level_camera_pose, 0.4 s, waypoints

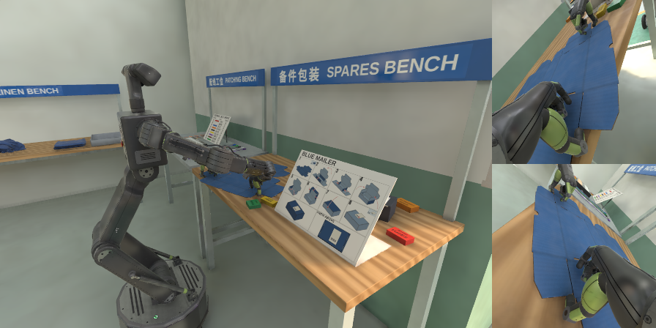R 29 539 1172, -6 98 19, -35 -20 92, 34, tips 13 12 108, 16 79 109, 6 43 74, -10 40 66, -22 39 60. L -239 541 1408, 17 99 -3, -96 17 22, 32, tips 18 -14 108, 16 -79 109, 6 -43 74, -10 -40 66, -21 -39 60. Base. Camera 543, -1 31 95, 100 3 0
R507635543494598519465480592034t500500500i500500500m500500500r500500500l500500500 L440635602517599497404517522032t500500500i500500500m500500500r500500500l500500500 B500500500

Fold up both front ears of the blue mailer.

R493636549495598520477480595030t505504500 L435636614517598495407518533031t503499502l500499500 B500500501
